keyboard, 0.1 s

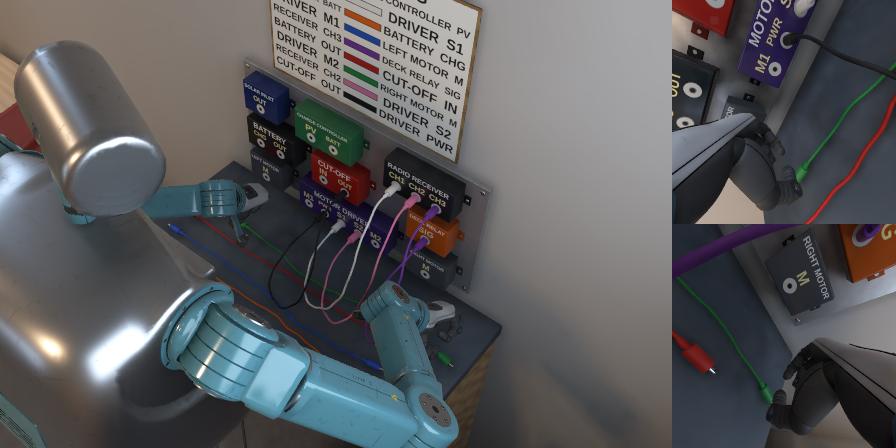R 208 1273 832, 29 93 -24, 69 -3 72, 10, tips 17 29 106, 17 65 108, 6 43 74. L -188 1271 1165, -25 93 28, -67 4 -74, 10, tips 18 -29 106, 18 -65 108, 6 -43 74. Base. Camera 1308, 0 74 67, 100 0 0

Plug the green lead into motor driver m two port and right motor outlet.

R> f2 e1 L> f2 x1
